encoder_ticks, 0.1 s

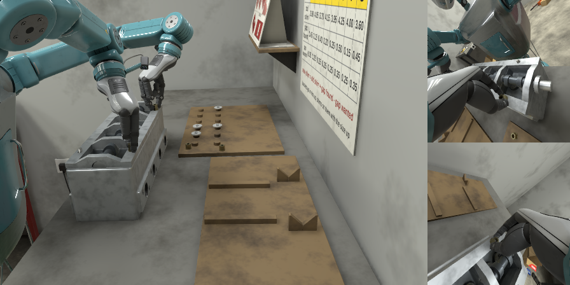R joints 142 0 -113 95 114 -102 154, 455 -53 147, 0 0 -100, 28 -96 0, 3, tips 13 34 124, 16 59 126, 7 45 63. L joints 118 43 -95 76 137 -102 -95, 496 232 147, 0 -1 -100, 69 72 -1, 3, tips 17 -34 124, 17 -59 125, 7 -44 64. Torso joints 205. Base. Camera 552 -779 430, 10 92 -38, 99 -12 -4
3668,2046,759,3129,3348,884,3799,3,13,34,124,16,59,126,7,45,63,3387,2536,965,2909,3606,886,971,3,17,-34,124,17,-59,125,7,-44,64,205,0,0,2048

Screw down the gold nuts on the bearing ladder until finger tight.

3669,2033,746,3103,3376,881,3828,4,14,32,124,16,60,125,7,45,63,3383,2517,967,2893,3597,854,934,4,16,-32,124,17,-60,125,6,-44,65,205,0,0,2048
